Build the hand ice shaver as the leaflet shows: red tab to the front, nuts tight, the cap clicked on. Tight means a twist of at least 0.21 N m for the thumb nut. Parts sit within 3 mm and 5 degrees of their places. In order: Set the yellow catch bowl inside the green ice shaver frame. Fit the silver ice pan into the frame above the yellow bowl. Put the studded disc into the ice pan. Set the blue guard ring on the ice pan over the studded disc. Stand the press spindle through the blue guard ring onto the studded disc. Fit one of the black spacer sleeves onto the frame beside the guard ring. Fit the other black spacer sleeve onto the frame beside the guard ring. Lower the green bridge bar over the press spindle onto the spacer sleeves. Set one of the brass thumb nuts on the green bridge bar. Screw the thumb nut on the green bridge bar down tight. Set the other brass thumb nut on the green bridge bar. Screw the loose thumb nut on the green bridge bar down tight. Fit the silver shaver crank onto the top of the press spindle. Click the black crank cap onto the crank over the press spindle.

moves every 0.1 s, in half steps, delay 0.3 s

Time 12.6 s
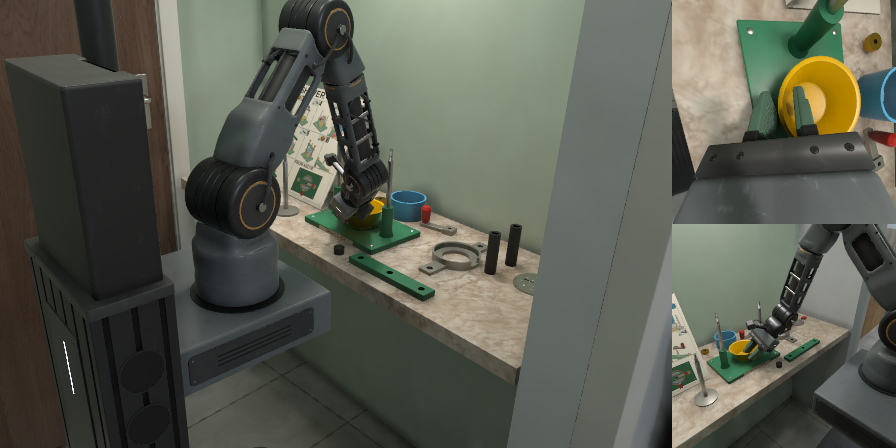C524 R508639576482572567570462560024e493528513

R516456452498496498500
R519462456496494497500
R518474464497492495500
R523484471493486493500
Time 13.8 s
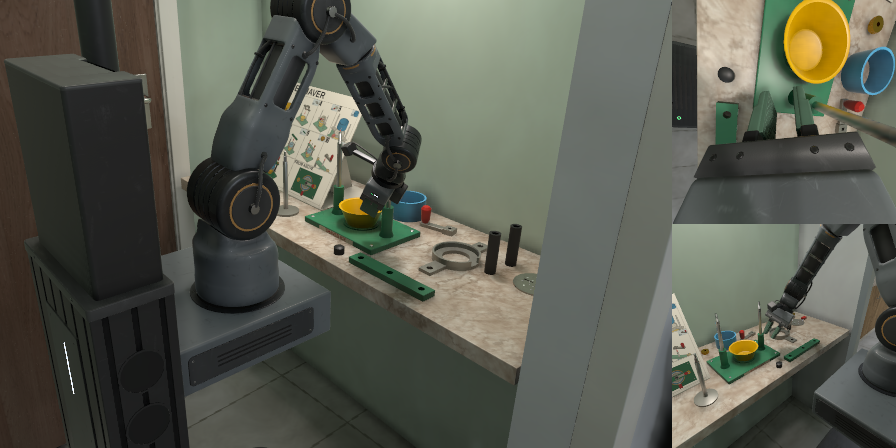C524 R523626556477584550542462582024e491520498

R543508486484470483500
R544510489484470483500
R544510493486472484500
R543510495486472484500
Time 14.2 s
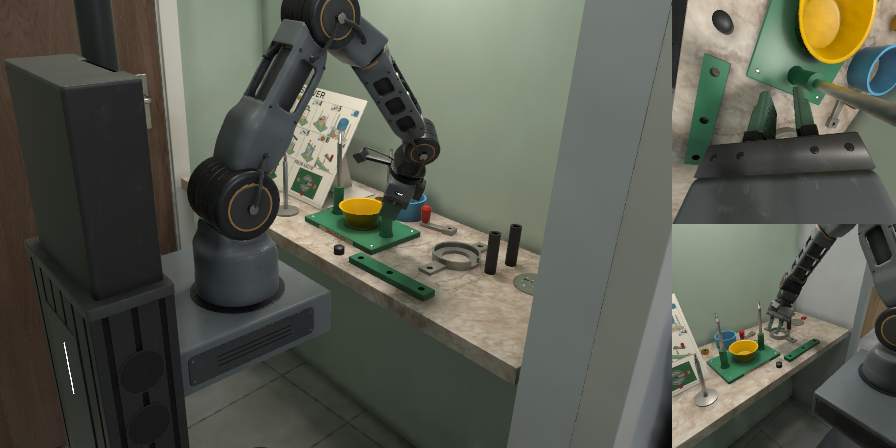C524 R531627553478590537522467592024e495522499

R543512495486472484500
R545512499484472483500
R544512501484472483500
R544514501486472484500
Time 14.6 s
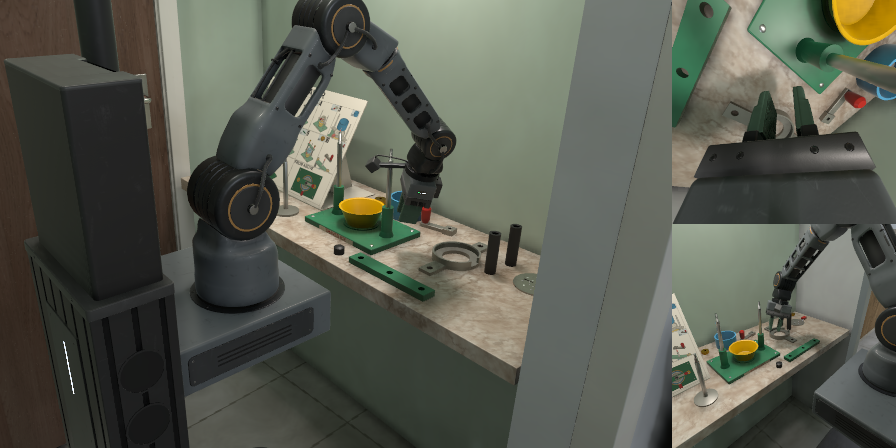C524 R542630551483596521495478597024e499525502

R546516503486472484500
R550518506486474486500
R549518510488478486500
R543516511493486491500
